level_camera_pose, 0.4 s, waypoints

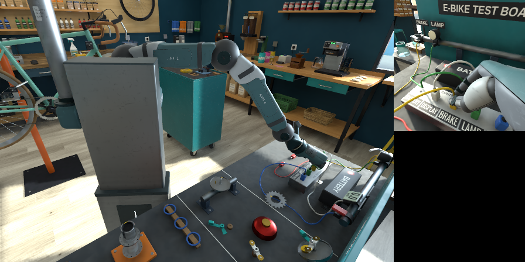R 512 518 659, 45 79 40, 67 -1 -74, 0, tips 17 38 124, 17 54 126, 6 45 63. Base. Camera 597, 1 49 87, 100 -2 0
R628630415545579540567499426000t500500500i500500500m500500500 B500500500

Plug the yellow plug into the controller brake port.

R625622413547579539567497426019t499485500i498517499m500498507
